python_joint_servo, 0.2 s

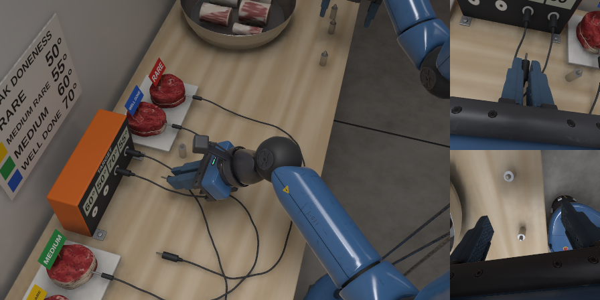R joints 46 8 107 1 -109 -144, 371 -513 102, 9 -7 -99, -99 -15 -8, 94. L joints -36 -2 96 -40 -58 -127, 536 31 67, 80 9 -60, 12 -99 0, 11. Torso joints 791. Base. Camera 259 463 848, 23 -54 -81, -92 -40 1
right.servo_j([0.806, 0.143, 1.871, 0.019, -1.904, -2.515])
right.gripper.move(0.094)
left.servo_j([-0.635, -0.029, 1.684, -0.703, -1.010, -2.208])
left.gripper.move(0.011)
torso.move(0.791)
base.move(0.000, 0.000, 0.000)

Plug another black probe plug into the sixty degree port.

right.servo_j([0.806, 0.144, 1.870, 0.019, -1.903, -2.515])
left.servo_j([-0.496, -0.068, 1.731, -0.619, -0.931, -2.344])
left.gripper.move(0.000)
